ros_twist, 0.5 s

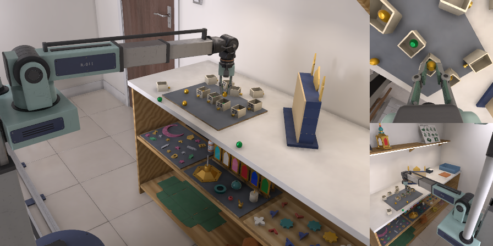R 871 -88 90, 0 0 -100, 76 -65 0, 22. Base. Camera -218 -1245 801, 52 70 -49, 81 -59 1

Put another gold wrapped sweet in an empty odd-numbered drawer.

twist: {linear: {x: 0.191, y: 0.101, z: -0.001}, angular: {x: -0.02, y: 0.00, z: -0.50}}
gripper: {position: 0.018}
cmd_vel: {linear: {x: 0.000, y: 0.000}, angular: {z: 0.000}}
